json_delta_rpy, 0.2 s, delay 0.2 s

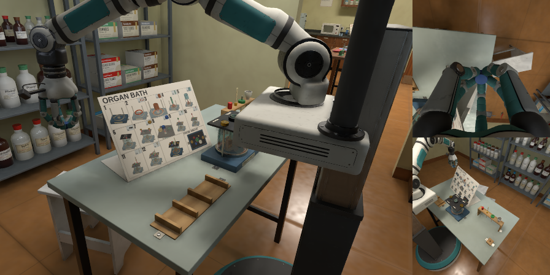R 709 249 203, 0 0 -100, 55 -84 0, 19, tips 0 -18 145, 17 -6 145, 10 14 146, -10 14 145, -17 -6 145. Base. Camera -24 779 552, 38 -82 -43, -90 -44 5

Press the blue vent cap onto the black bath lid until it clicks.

{"arm": {"position": {"x": -31.0, "y": -24.1, "z": 22.1}, "grip": 0.03}}
